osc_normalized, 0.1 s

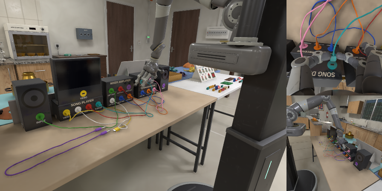R 658 43 135, 26 9 -96, -33 94 0, 12, tips 0 -21 158, 30 93 176, 0 15 160, -30 93 177. Base. Camera -344 649 437, 82 -47 -32, -49 -87 4

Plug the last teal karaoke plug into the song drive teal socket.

[0.029, 0.006, -0.001, 0.006, -0.004, -0.001, 1.00, 0.000, 0.000, 0.000, 0.000, 0.000, 0.000, 0.000, 0.000, 0.000, 0.000, 0.000, 0.000, 0.000, 0.000, 0.000]
